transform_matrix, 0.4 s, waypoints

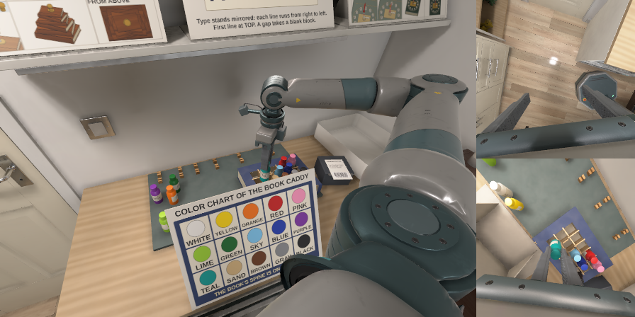R 421 -506 193, 1 -1 -100, 34 -94 2, 23. L 435 545 332, 0 0 -100, 0 -100 0, 128. Base. Head -45 42. Camera 112 -59 697, 52 -53 -67, -71 -71 0
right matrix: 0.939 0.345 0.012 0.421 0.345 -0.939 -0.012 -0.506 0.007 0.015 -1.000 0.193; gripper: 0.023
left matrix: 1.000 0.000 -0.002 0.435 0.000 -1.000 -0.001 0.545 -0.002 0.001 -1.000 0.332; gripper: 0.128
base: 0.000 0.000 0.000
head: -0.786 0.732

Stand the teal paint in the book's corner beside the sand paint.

right matrix: 0.939 0.344 0.001 0.412 0.344 -0.939 -0.002 -0.502 0.000 0.002 -1.000 0.170; gripper: 0.000
left matrix: 1.000 0.000 -0.002 0.436 0.000 -1.000 -0.001 0.545 -0.002 0.001 -1.000 0.332
